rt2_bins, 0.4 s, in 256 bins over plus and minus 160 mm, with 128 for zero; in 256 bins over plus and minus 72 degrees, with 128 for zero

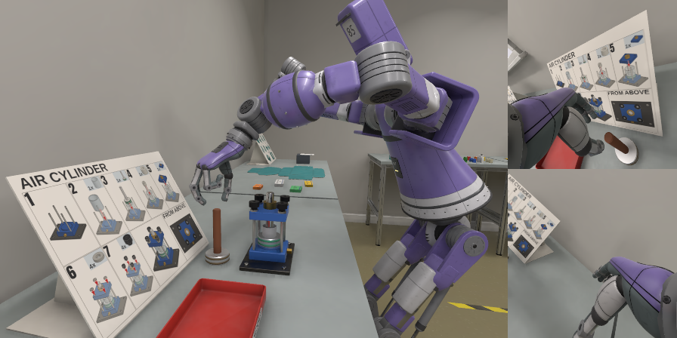R 496 -81 339, 0 0 -100, 100 0 0, 96, tips 15 -12 123, 21 106 124, 4 106 125, -13 107 122. L 618 322 170, 1 0 -100, -87 -49 0, 41, tips 15 -19 125, 24 -75 125, 6 -75 125, -10 -40 66. Base. Camera 505 1025 350, 2 -99 -16, -100 -2 0

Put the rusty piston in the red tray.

0 128 128 128 128 128 128 0 128 128 128 128 128 128 128 128 128 128 128 128 128 127 128 128 128 128 145 128 128 128 128 128 128 128 128 128 128 128 128 128 128 128
